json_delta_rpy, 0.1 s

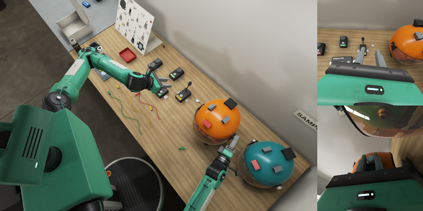R 752 -146 158, 89 45 -1, -1 0 -100, 25. L 575 249 300, 76 0 -65, 0 -100 0, 33. Base. Camera 367 -309 1205, 10 45 -89, 89 -44 -12

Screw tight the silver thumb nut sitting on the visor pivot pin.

{"right": {"position": {"x": 0.5, "y": 0.0, "z": 0.3}, "rotation": {"roll": -1.7, "pitch": 7.6, "yaw": 0.1}, "grip": 0.19}}
